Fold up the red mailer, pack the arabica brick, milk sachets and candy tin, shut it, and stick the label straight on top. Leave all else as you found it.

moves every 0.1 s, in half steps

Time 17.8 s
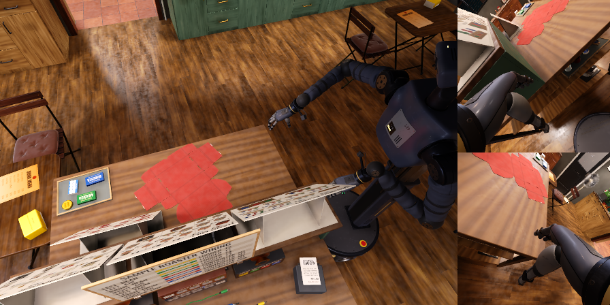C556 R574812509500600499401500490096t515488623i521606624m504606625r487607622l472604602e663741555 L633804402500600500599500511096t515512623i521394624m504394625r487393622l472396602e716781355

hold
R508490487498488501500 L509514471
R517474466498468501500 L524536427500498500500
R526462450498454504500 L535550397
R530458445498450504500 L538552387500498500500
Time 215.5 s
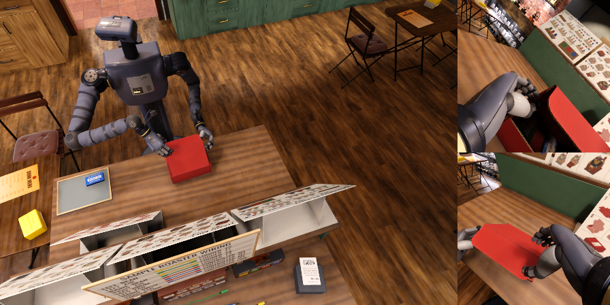C556 R419790461533590529553508415063t515508624i521586625m504586625r488586621l473588610e308763449 L461813475476517404403499524008t515462623i521439625m504439626r487440622l473435609e437806605

R587496546477496541500e670446477
R584504546476500539500
R564522535479502532500
R542538522481502525500
R519540509481502511500
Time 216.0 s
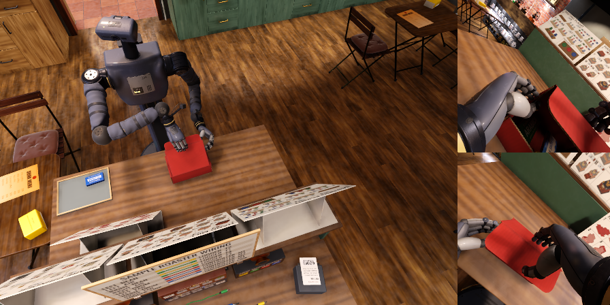C556 R435795469504599511550508414063t515508624i521586625m504586625r488586621l473588610e345754449 L461813475476517404403499524008t515463623i521440625m504440626r487440622l473435609e437806605

R507532503479500495500
R498526501482500488500
R498522501483500490500
R500516500487500492500
R500512500492500496500i501500500
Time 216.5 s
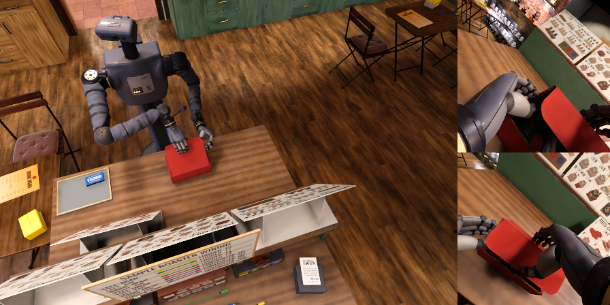C556 R435801468512599496550491414064t515508624i520586625m504586625r488586621l473588610e347757450 L461813475476517404403499524008t515463623i521440625m504440626r487440622l473435609e437806605

R498508501
hold
Ri500499500
hold
hold
Rt500500501
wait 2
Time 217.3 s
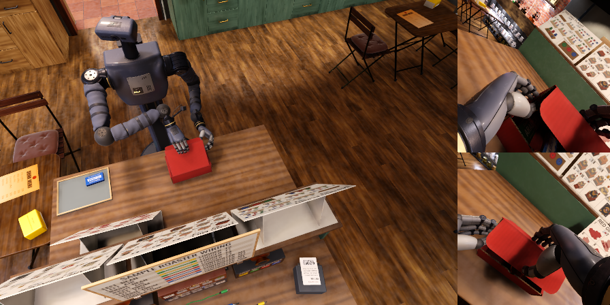C556 R435801468512599495550490414064t515508625i521586625m504586625r488586621l473588609e347757450 L461813475476517404403499524008t514463623i521440625m504440626r487440622l473435609e437806605

Ri500498500
Rt500501500m500499500r500494500l500496500
Rt500504500i500496501m500498500l500494500
hold
Ri500497500
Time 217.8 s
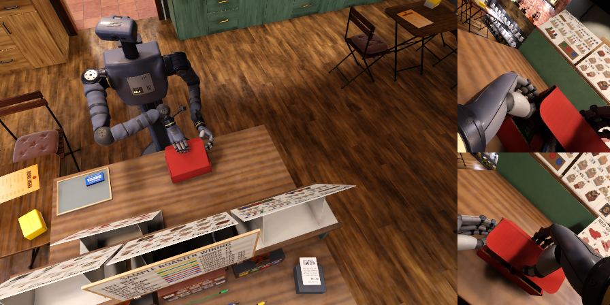C556 R435801468512599495550490414062t515509625i521586626m504585625r488581621l473582610e347757450 L461813475476517404403499524008t514463623i521440625m504440626r487440622l473435609e437806605

Le524496503
Le538494502
Ri500497500e498494497 L502498499500502500500t501499500i499500500m500501500
L503496498500504500500t500499500i500500501m500501500
Rm500499500 L502496496500506500500t500501500i500498500m500498500r500498500l500498500
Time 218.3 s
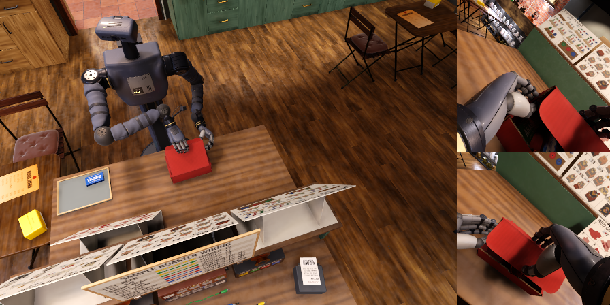C556 R435801468512599495550490414062t515509625i521586625m504585625r488581621l473582609e347756450 L461813475475517405403499525009t514464624i521439625m504440626r487440622l473435609e443805606

Rt500502500 L502496496500508500500t500502500i501497500m500497500r500497500l500497500
L503496498t500503500i500496500m500495500r500495500l500495500
Rt500501500i500498500 L503498498502504499500t501508500i500492500m500491500r500492500l500493500
Lt501514500i500491500m500490499r500490500l500492500
L500500500500500500500l500496500
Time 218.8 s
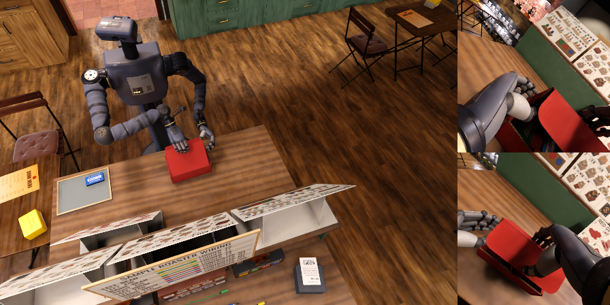C556 R435801468512599495550490414062t515509625i521586625m504585625r488581621l473582609e347756450 L462812474471517406404500529030t515475624i521430625m504429626r487429622l473426609e448803606

L499500508502504499500t500507500e517488510
L498498526508512497500e551462527
L498496538512518496500t500500501e574442538
L498494543512520496500
L505492535513530491500
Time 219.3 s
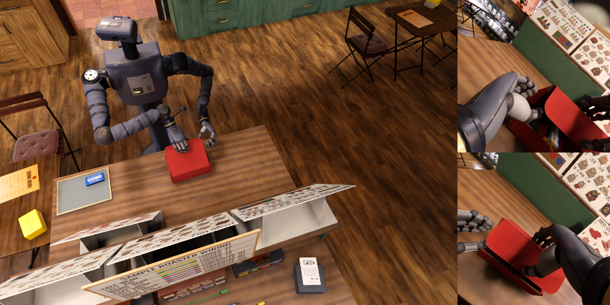C556 R435801469512599495550490414062t515509625i521586625m504585625r488581621l473582609e347756450 L461812482460526412409500542036t514479625i521428625m504427625r487427622l473425609e460793613

L525488521515544480500
L539484509516556474500
Ri500497500r500499500 L545484505516560471500
L541484503515562470500
L537484496515560470500
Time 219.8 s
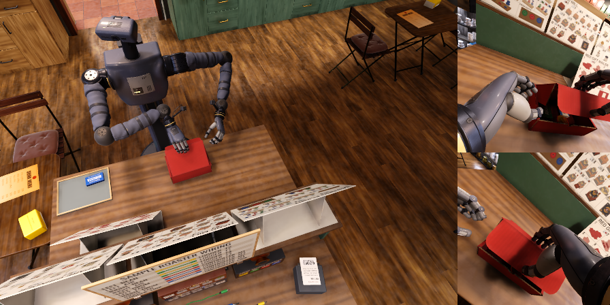C556 R435801469512599496550490414062t515508625i521586625m504585625r488580621l473582609e347756450 L470809486432550447444510582036t515479625i521428625m504427625r487427622l473425609e491763608

Ri500498500 L535486487512560469500e565428432
L532490480510560466500
R500502500t500501500 L528494478505550469500
L519496482501534477500
L511496485501522484500
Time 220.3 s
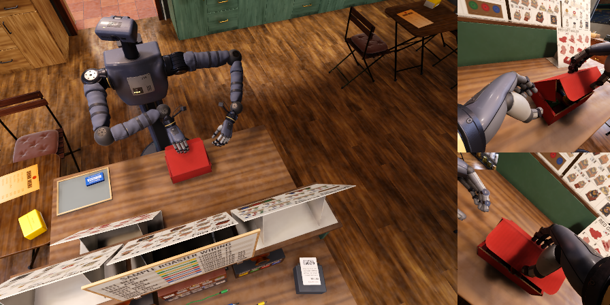C556 R435801469512599496550490414062t515508625i521585625m504585625r488580621l473582609e347756450 L476808483431570481487513598036t515479625i521428625m504427625r487427622l473425609e505748589

Rt500501500i500499500 L510498486501518487500
L510498486499518488500
L507498485499518488500
L509498481500520486500
L515498470500534476500e493574456
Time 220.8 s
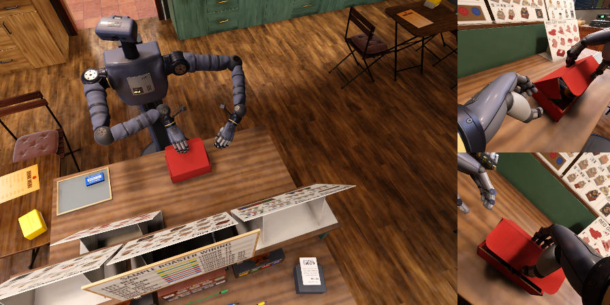C556 R435801469512599496550490414063t515508625i521586625m504585625r488580621l473582609e347756450 L479808479439579494507513599036t515479625i521428625m504427625r487427622l473425609e506754583

L519500457499546467500e490590426
L520500449498554462500
L516500447497556461500
L505502445493556463500
Rt500501500 L491508443491554467500
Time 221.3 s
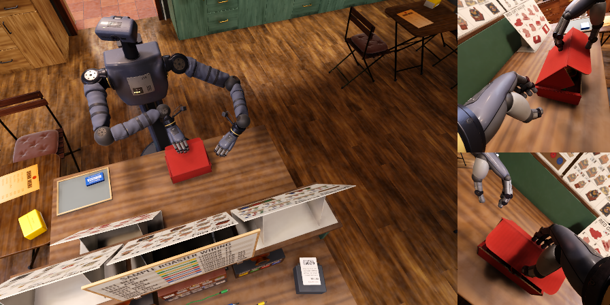C556 R435801469512599496550490414063t515508625i521586625m504585625r488580621l473582609e347756450 L484809466470594514557506582036t515479625i521428625m504427625r487427622l473425609e503771558

L476516439490552473500
L463520433489550478500
L446526428486548483500
L436530427484546487500
L437534435485542489500
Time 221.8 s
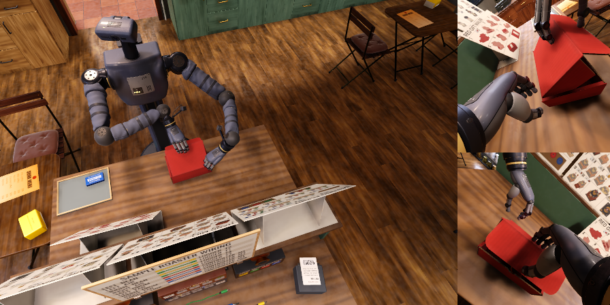C556 R435801469512599496550490414063t515507625i521585625m504585625r488580621l473582609e347756450 L472816448493599510587502549036t515479625i521428625m504427625r487427622l473425609e494775532

L443536447489534491500
L454542466491524494500m500501500
L466546483495516496500
L476542497496510498500
L482536503497506500500
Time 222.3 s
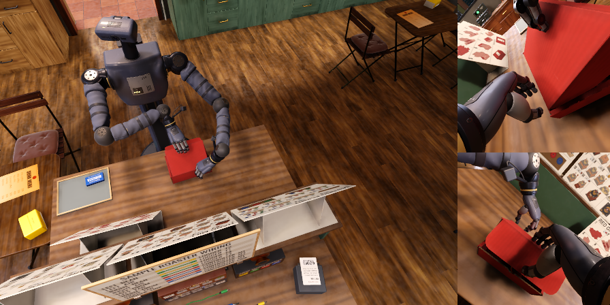C556 R435802469512599496550490414063t515507625i521585625m504585625r488580621l473582609e347756450 L463827442498600505595500532036t515479625i521428625m504428625r487427622l473425609e486778521

L489528505
L492518503
L496508501500500500500
L498502501
Rt499500500
hold
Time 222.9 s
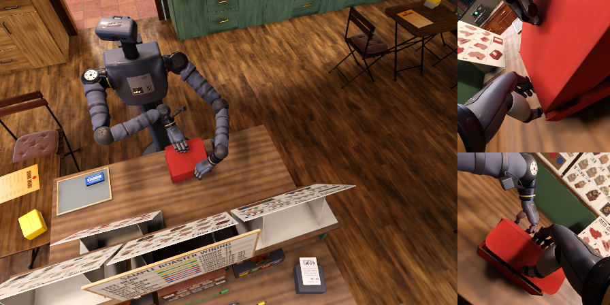C556 R435801469512599496550490414063t515507625i521585625m504585625r488580621l473582609e347756450 L461830442498600505595500531036t515479625i521428625m504428625r487427622l473425609e485780522

R500502500499500498500
R500508500495506496500t500501500
R500514497492512496500t500502500
R502520496489508495500t500503500i500499500l500499500
R503522493489504495500
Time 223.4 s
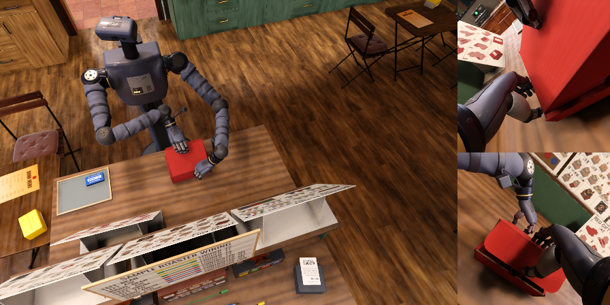C556 R435804468515598490545485412063t514507625i521585625m504584625r488580621l473582609e348758451 L461830442498600505595500532036t515479625i521428625m504428625r487427622l473425609e485780522

R503522490492502496500t501502500
R504522488495500496500
R504522485t502501500
R506522484501500502500
R506520481505502504500t501501500
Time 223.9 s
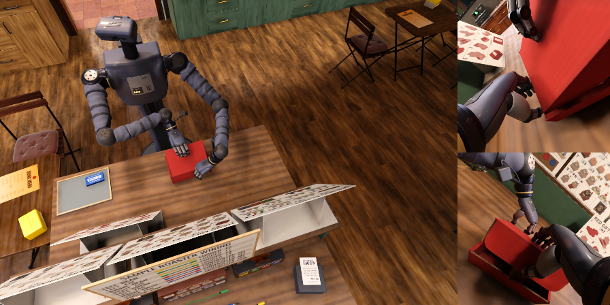C556 R436809465516598487545481413064t515506624i521584625m504584625r488580621l473581609e347761452 L461830442498600505595500532036t515479625i521428625m504428625r487427622l473425609e485780522

R506518481507502503500
R504512485
Li500500501
R500504497500500500500t500504500
R500504497t500505500
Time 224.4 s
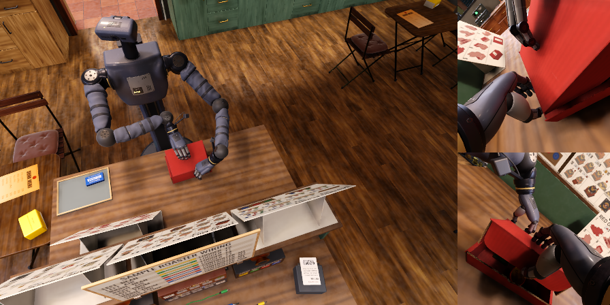C556 R437811463515598490545484412065t515504624i521584625m504584625r488580621l473581609e347762452 L461830442498600505595500532036t515479625i521427626m504428625r487427622l473425609e486780522

Lt500497500i500503500m500503500r500503500l500503500
R500502497 Lt501494499m500501500
R502502499497500500500t500504500 Lt501493499i500504499m500502500
R500508503492500496500e504500502 Lt500499500i500502500
R497516507485500493500t500503500e504504502 Lt500502500i500501500
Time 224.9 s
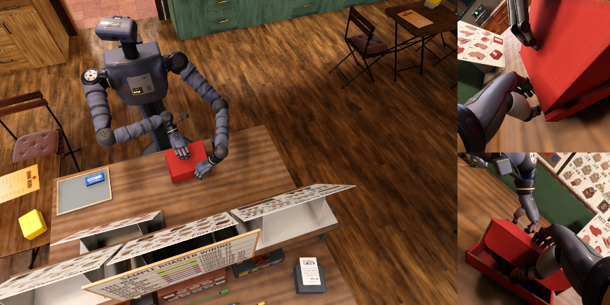C556 R437811464517598486544480413065t515505624i521585625m504585625r488580621l473581609e347761452 L461830442498600505595500532028t515473624i521431625m504430625r487430622l473428609e485780522

R496520508481500491500
R497522507481500491500
R497522507483500490500i500501500
R496522508484500492500
R494516516497500500500
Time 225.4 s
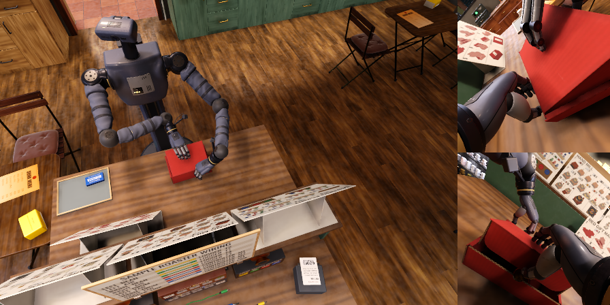C556 R436816466524593472542464417066t515504624i521586625m504585625r488581621l473581609e348765454 L461830442498600505595500532030t515476624i521431626m504430625r487430622l473428609e486780522

R492510523512500506500
R492510520523500511500m500498500r500499500
R497512510528502515500t500507501i500496501m500496500e495496496
R501514502530500515500t500509501i500495501r500499500e495494496
R502514496532500514500i500496500e492496496 L502496499
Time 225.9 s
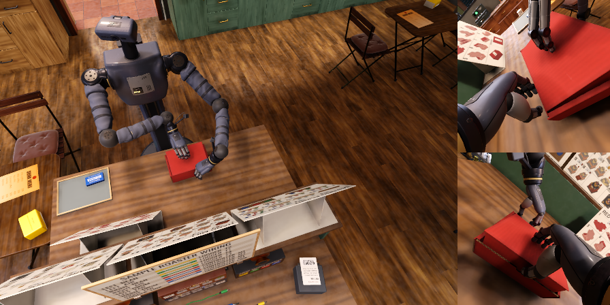C556 R435818469515598489544484412067t515505624i521585626m504589625r487582622l473581609e348766454 L461830442498600505595500532030t515476624i521431626m504430625r487430622l473428609e486780522

R501516494532500514500t500508500r500499500 L514482492500498500500
R503518493530500515500 L528462488500496500500
R501518494524500513500 L535450495497488502500
R500514497516500508500m500496500r500504500l500502500 L536448506495480506500
Rt500496500i500504500m500499500r500506500l500507500 L533444526491468509500
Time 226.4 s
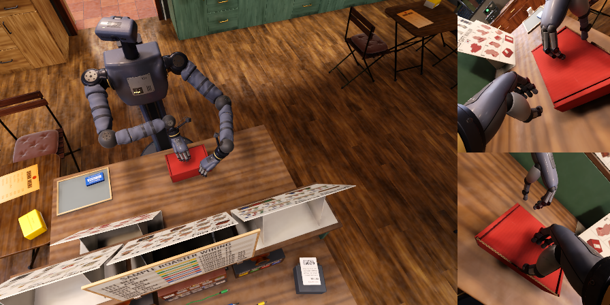C556 R435820468504599510545507411057t515513625i521582625m504585625r487583622l473583610e347766453 L469819442495600502591504542030t515476624i521431626m504430625r487430622l473428609e490777524

Rm500500501r500505500 L529444541486460512500
R498506504i500503500m500500501 L519464533490472510500
L506486513
hold
hold
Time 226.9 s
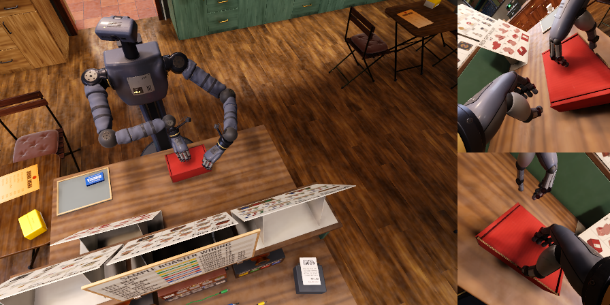C556 R435820469504599510545507411063t515508625i521586625m504586625r487586622l473588609e347766453 L472813447490599495582511556030t515476624i521431626m504430625r487430622l473428609e496776538

Rm500499501
hold
R500500500500500500500
Rm500499501
hold
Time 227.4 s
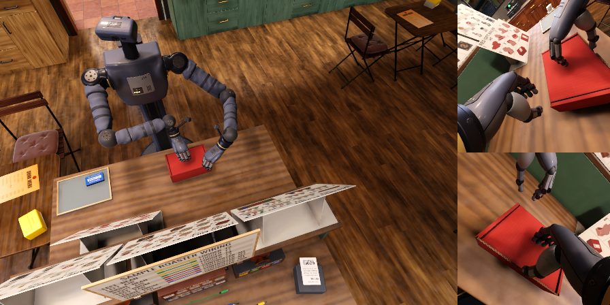C556 R435820469504599510545507411063t515508625i521586625m504585626r487586622l473588609e347765453 L472813447490599495582511556030t515476624i521431626m504430625r487430622l473428609e496777537

hold
hold
R501508502503500500500 L506480525489482508500i500501500r500502500l500502500
R501512502506500501500 L508462553477466516500t500495499i500504499m500501499
R499512506 L506454571469462519500t500498500i500501500m500502500l500501500
Rm500502501 L496458571467466523500t500497500i500502500m500501500
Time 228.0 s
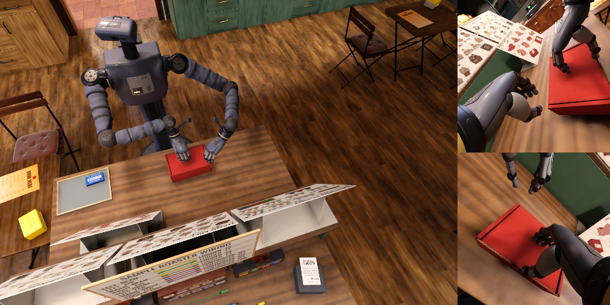C556 R435820468504599511545508411063t515508625i521586625m504585625r487586622l473588609e347766453 L472806455484597479569526567026t515473624i521434625m504431625r487432622l473430609e501775557

R499506506500500500500 L491466560469470522500t500497500i500502500m500501500e516456633
R498498504499500498500m501500502 L490472551472474520500t500501500i500499500
R498492504498500497500 L491474546474478518500
R500486503495500496500 L490476544476480517500i500498500
R500484503493500497500m500500499 L488478542477480516500e471508577
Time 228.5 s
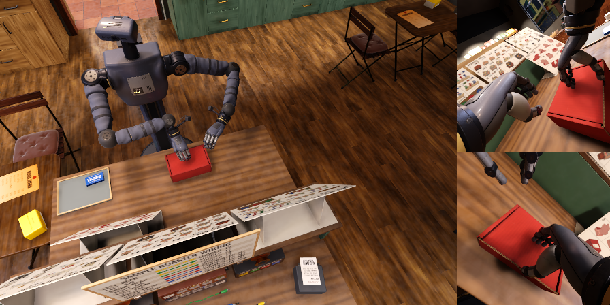C556 R435819469506600508545504411064t515508625i521586625m504586626r487586622l473588609e347766453 L470798468476584451546554571026t515474624i521432625m504432625r487432621l473430609e502765585

R497484502493500497500m500500499 L490480541479480515500m500500501e449544577
R477480489491488494500 L490476549474476518500e418576588
R445474468490472493500 L488470560468470520500e380594600
R420472456490464493500 L490476551473474517500e389576576
R407474458490466493500 L491486526e443536533
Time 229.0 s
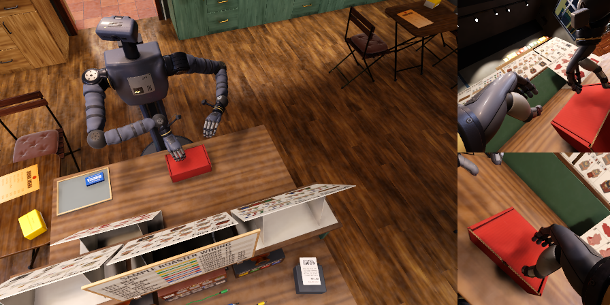C556 R426813464511599500559494419063t515508625i521586625m504586626r487586622l473588609e333760448 L467791480478565427520576562027t515474624i521432625m504432626r487432621l473430609e479782608

R401484467492474496500
R398492474497482500500e375470500 L502502496
R397496480498486501500e375470510
R394496485500488503500e377470521
R389498485498490504500e378474532
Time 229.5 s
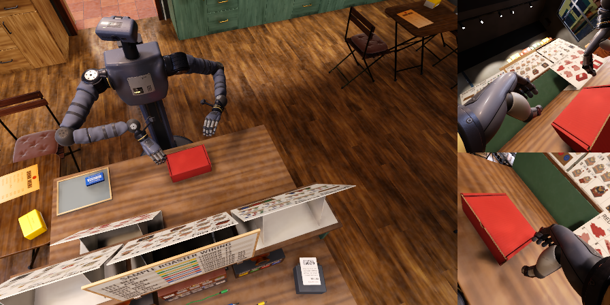C556 R399810457512599498572490431063t515508625i521586625m504586626r487586622l473588609e298753448 L467790481478564427519577561027t515474624i521432625m504432626r487432621l473430609e477783608

R390498483498490504500e376468543
R392500483500490503500e378468557
R392498483500490503500e382464569
R392498483500490503500
R393498480500490503500
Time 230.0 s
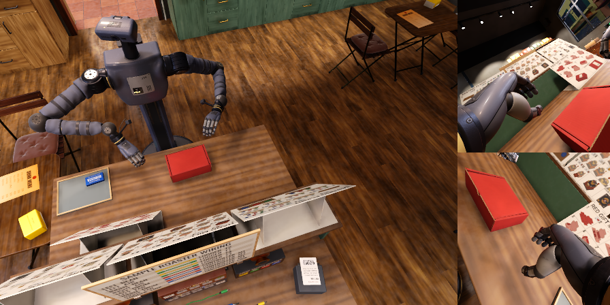C556 R369810452510599497579491439063t515508625i521586625m504586626r487586622l473588609e266744465 L467790481478564427519577561027t515474624i521432625m504432626r487432621l473430609e477783608

R391498481498490501500
R391496484497490502500
R399498488498492504500
R410498490500492503500
R431498490498494501500
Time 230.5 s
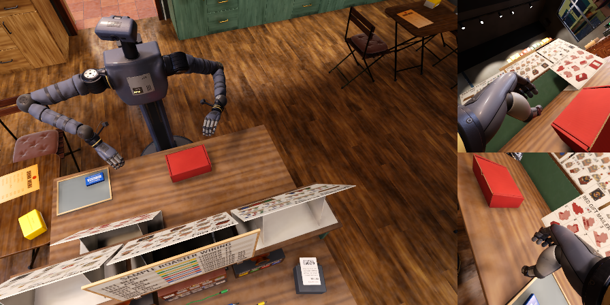C556 R342809449508600496583491446063t515508625i521586625m504586626r487586622l473588609e246739491 L467790481478564427519577561027t515474624i521432625m504432626r487432621l473430609e477783608

R455500492498496501500
R477500495
R492500499501498502500
hold
hold
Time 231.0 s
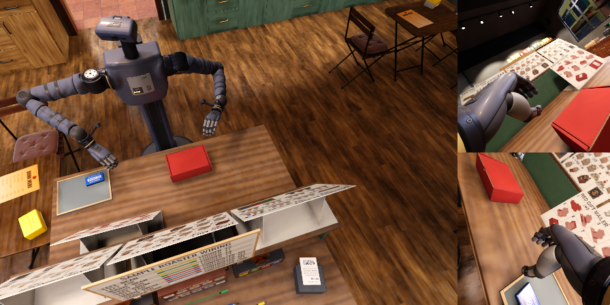C556 R335809447507600496585492448063t515508625i521586625m504586626r487586622l473588609e244738497 L467790481478564427519577561027t515474624i521432625m504432626r487432621l473430609e477783608

hold
B500500502
B498500507
B496500514
B494500522
R501500502 B493500529
